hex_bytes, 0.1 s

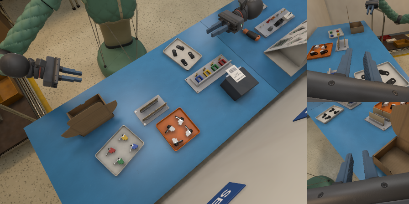R -291 640 358, 86 50 9, 10 0 -99, 20. L 274 590 561, -85 19 -49, -42 32 85, 24. Base. Camera 1692, 3 93 36, 100 -3 0

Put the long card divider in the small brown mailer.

800800800800800800D0C7717248927C178B7CDC7D800800800
